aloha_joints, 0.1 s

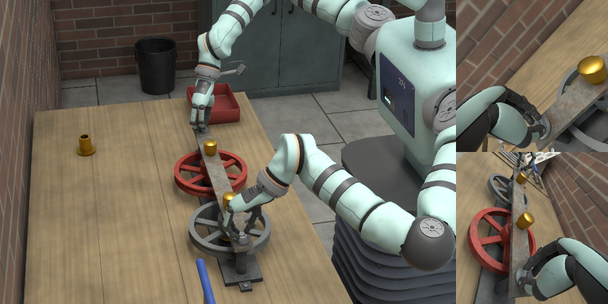R joints 99 79 -102 107 119 -36 -8, 512 -221 110, 0 -1 -100, 59 81 -1, 10, tips 14 30 103, 19 51 104, 4 54 104. L joints 55 64 -41 121 78 -100 95, 511 221 116, 0 -1 -100, -100 -4 0, 9, tips 14 -31 103, 18 -50 105, 4 -54 105. Torso joints 217. Base. Camera 760 1247 970, -18 -83 -53, -98 21 0
[0.960, 1.121, -0.707, 2.107, 1.367, -1.753, 1.651, 0.11, 0.014, -0.031, 0.103, 0.018, -0.050, 0.105, 0.004, -0.054, 0.105, 1.727, 1.387, -1.773, 1.872, 2.082, -0.634, -0.134, 0.13, 0.014, 0.030, 0.103, 0.019, 0.051, 0.104, 0.004, 0.054, 0.104, 0.217, 0.000, 0.000, 0.000]

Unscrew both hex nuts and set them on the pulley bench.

[1.102, 1.049, -0.867, 2.075, 1.501, -2.148, 2.297, 0.09, 0.013, -0.030, 0.103, 0.017, -0.048, 0.104, 0.004, -0.051, 0.104, 1.568, 1.315, -1.557, 1.674, 2.506, -0.965, -0.703, 0.00, 0.012, 0.055, 0.091, 0.017, 0.034, 0.096, 0.004, 0.045, 0.100, 0.217, 0.000, 0.000, 0.000]
